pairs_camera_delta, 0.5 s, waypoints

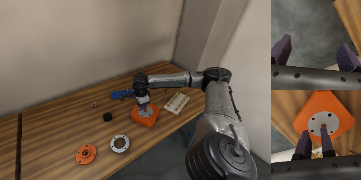R 36 90 727, 8 74 67, -39 -60 70, 22. L -366 320 177, 0 76 65, 26 -62 74, 94. Base. Head -75 40. Camera 1517, 0 -76 -65

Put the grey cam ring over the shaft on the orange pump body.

R: position x=-115 y=+134 z=-64 rotation rx=-1.0 ry=+16.1 rz=+19.8 grip=+16 | L: position x=+0 y=+0 z=+0
